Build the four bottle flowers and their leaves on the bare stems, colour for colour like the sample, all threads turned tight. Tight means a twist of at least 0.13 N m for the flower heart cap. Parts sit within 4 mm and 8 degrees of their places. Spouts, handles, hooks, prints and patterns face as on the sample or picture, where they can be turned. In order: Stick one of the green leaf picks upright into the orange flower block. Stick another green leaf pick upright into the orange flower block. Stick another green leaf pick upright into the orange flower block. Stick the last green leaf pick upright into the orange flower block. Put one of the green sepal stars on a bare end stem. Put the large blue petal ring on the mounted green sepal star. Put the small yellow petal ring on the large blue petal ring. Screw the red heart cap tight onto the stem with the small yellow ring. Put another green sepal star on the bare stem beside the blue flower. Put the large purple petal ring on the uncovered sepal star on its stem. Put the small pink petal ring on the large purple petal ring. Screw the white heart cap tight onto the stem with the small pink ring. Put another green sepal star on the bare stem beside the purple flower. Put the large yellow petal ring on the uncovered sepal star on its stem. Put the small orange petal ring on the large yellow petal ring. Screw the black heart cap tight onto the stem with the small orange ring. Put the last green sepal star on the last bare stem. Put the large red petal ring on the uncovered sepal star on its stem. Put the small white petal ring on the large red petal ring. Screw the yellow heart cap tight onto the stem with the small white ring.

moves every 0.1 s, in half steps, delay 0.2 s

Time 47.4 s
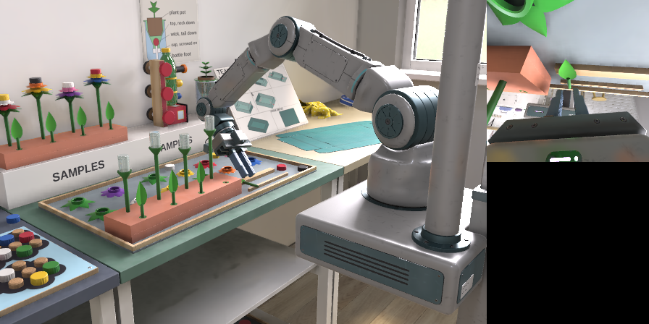C517 R500611574545570444564518575020e529519560

R502528499498502501500
R500524500
R500514500500500500500
hold
hold
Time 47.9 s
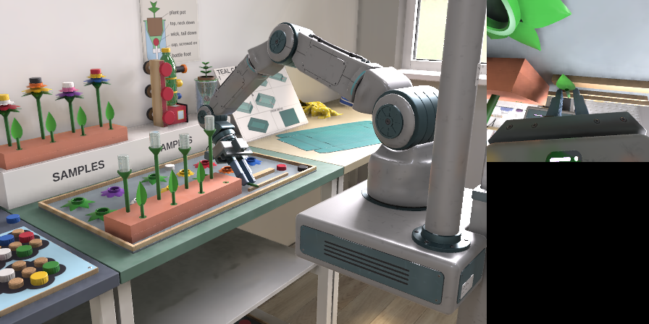C517 R500617573545569444565518574020e528523561

R500498500500500500486
hold
hold
hold
R500498500
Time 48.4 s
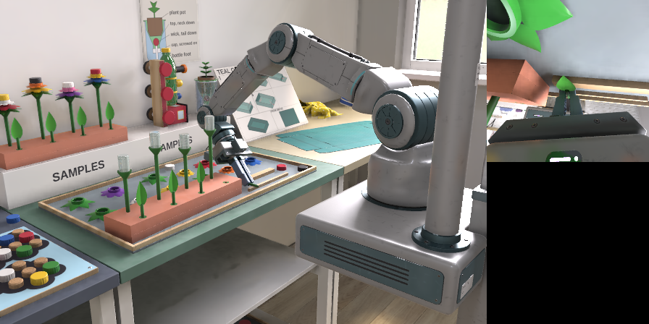C517 R500617573545570444565518574007e528523561

R502484499
R501470497501500502500
R501468494507500507500
R500472493513500516500
R501476490518500524500
R498478487523498528500
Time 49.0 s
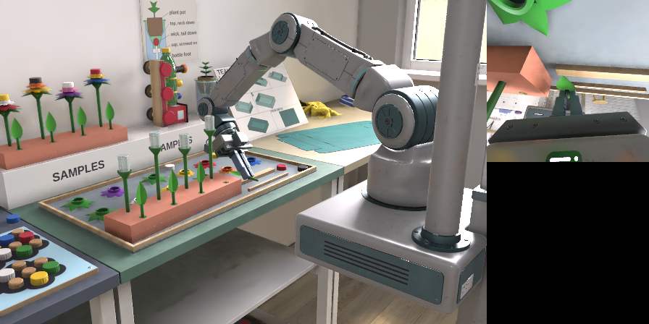C517 R500611572541575448563518575007e531514559

R495480484526498529500e545418471
R493480485524500530500e547424469
R493480485524500530500e542430466
R490482485524500530500
R487482484524500530500
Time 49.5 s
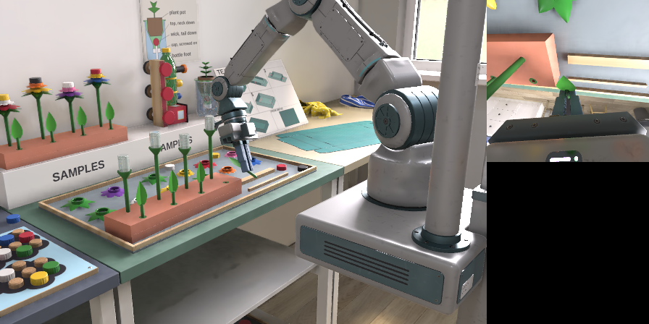C517 R499605569518593467558517580007e542492550

R487484487524500530500
R486484485524498530500
R484484487526498529500
R484484487526500529500
R484486487524500530500
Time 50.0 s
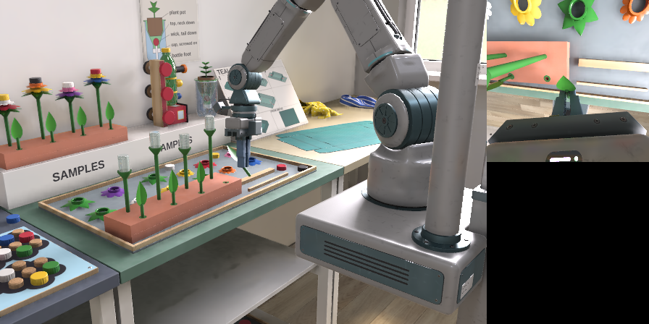C517 R495601565491599490553513584007e552478539

R484486487524500530500
R481488486524500530500
R481488486524498530500
R482490488524498530500
R481494489524500530500
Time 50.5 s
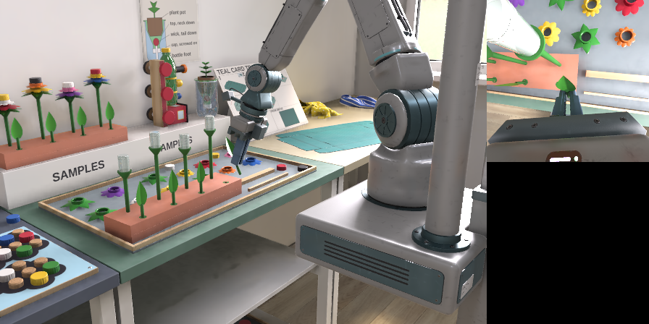C517 R491597561464592512549508587007e557470530

R479498485524500530500
R477500486524498530500
R482500490523498528500
R488506493516500518500
R494512494508500509500
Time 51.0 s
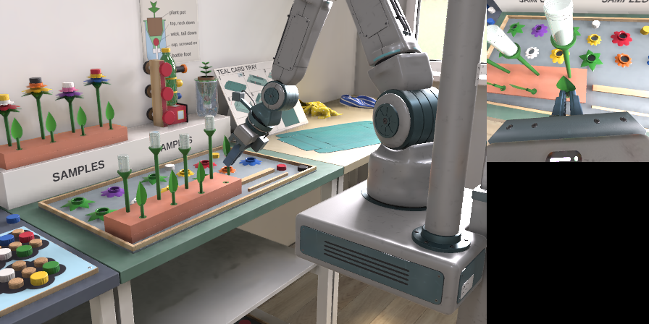C517 R485596557440574530547501588007e552471529

R496514498
R500512500
R500506500
R499504498
hold
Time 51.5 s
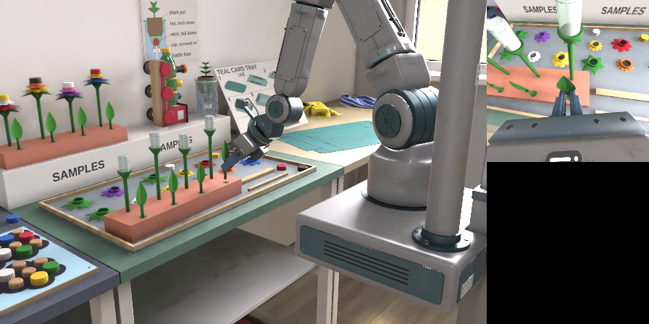C517 R485599556438571533547500588007e549474532

hold
hold
R501500502
R499504503
R501508504
R499508503
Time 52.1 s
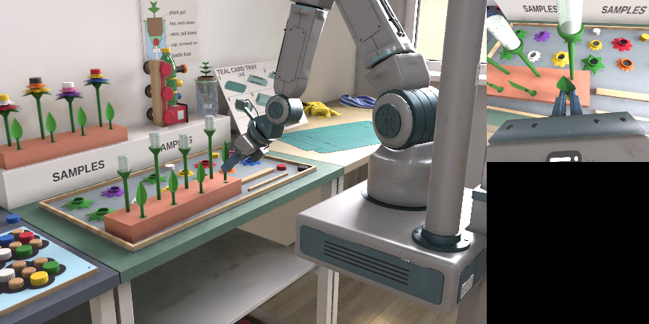C517 R485600557438571533547500588007e548475532

R501508502
R500508500
R500510500
R500510500
R500508500
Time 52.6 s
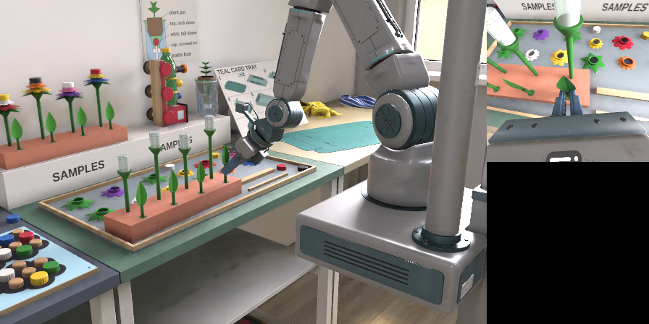C517 R485602557438571533547500588007e547476535

R500508500
R500508500
R500510500
R500510500
R500508500
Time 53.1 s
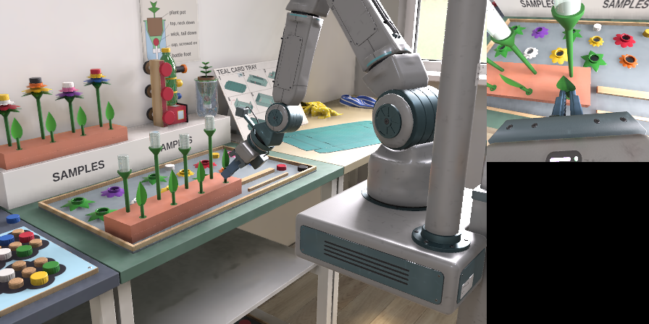C517 R485605557438571533547500588007e545478536

R500508500
hold
hold
hold
hold
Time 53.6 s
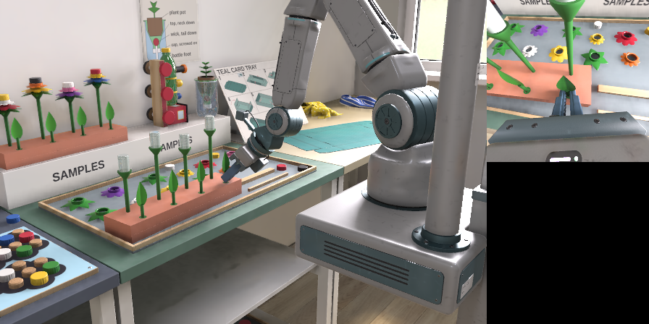C517 R485606557438571533547500588007e544480538

hold
hold
hold
hold
hold
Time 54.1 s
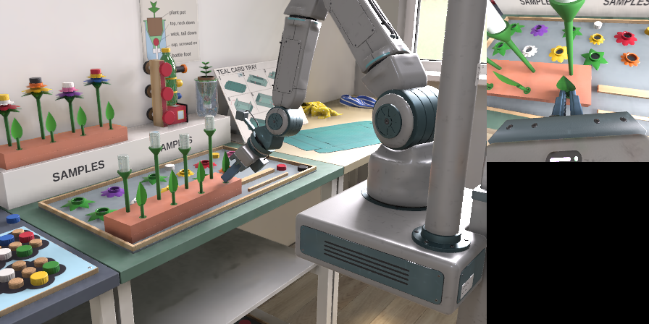C517 R485606557438571533547500588007e544480538

R500500500500500500513
hold
hold
hold
R502498499
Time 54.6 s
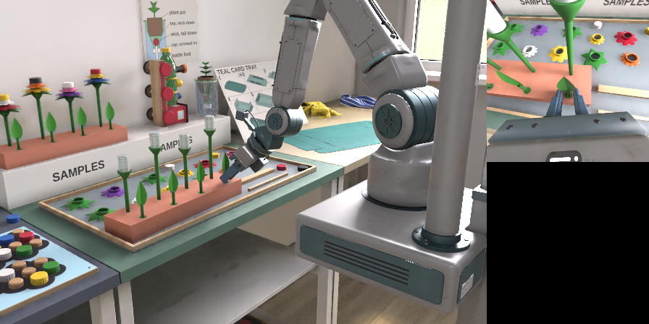C517 R485606557438571533547500588020e544480538

R510488493
R520476490
R523466487497502495500
R520458490493504490500
R513446491488506482500
